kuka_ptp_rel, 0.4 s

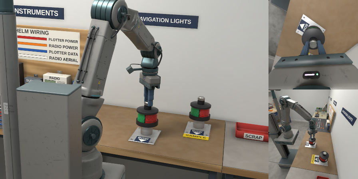R joints 32 14 13 110 -4 57 41, 473 -156 150, 0 -1 -100, 84 54 0, 28. Torso joints 502. Camera -877 -347 601, 94 18 -28, 20 -98 4

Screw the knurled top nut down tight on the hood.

PTP_REL {A1 -6.47, A2 0.06, A3 -7.50, A4 -0.33, A5 1.99, A6 0.33, A7 44.84}
GRIP(1.3)
